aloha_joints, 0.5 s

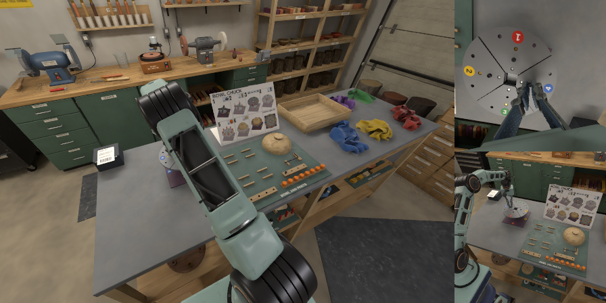R joints -14 56 -17 60 16 66 149, 672 66 133, 0 1 -100, -47 88 1, 8. Torso joints 455. Base. Camera -6 99 717, 66 -31 -68, -43 -90 0
[-0.245, 0.972, -0.297, 1.055, 0.277, 1.147, 2.607, 0.05, 0.455, 0.000, 0.000, 0.000]

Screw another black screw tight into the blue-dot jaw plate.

[-0.249, 0.979, -0.303, 1.049, 0.277, 1.151, 2.625, 0.13, 0.455, 0.000, 0.000, 0.000]
